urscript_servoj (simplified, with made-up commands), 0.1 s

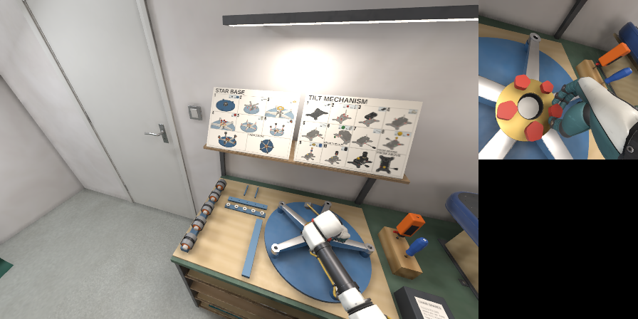R joints -1 27 93 -8 -83 79, 380 -487 113, 0 1 -100, 25 -97 -1, 19, tips 16 30 124, 24 65 125, 6 63 124, -10 43 57, -22 42 52. Torso joints 437. Base. Head -13 35. Camera 76 -24 817, 80 -18 -58, -22 -98 0
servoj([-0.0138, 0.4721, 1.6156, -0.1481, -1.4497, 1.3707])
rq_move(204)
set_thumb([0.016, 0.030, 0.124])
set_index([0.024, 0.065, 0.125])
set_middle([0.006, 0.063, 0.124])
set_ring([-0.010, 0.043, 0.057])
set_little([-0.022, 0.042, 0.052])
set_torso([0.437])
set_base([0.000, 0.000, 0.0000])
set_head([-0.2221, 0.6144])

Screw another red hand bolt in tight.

servoj([0.1644, 0.3821, 1.4326, -0.2620, -1.6936, 1.6842])
rq_move(244)
set_thumb([0.019, 0.053, 0.116])
set_index([0.022, 0.055, 0.122])
set_middle([0.006, 0.055, 0.121])
set_little([-0.021, 0.041, 0.052])
set_base([0.000, 0.000, 0.0001])
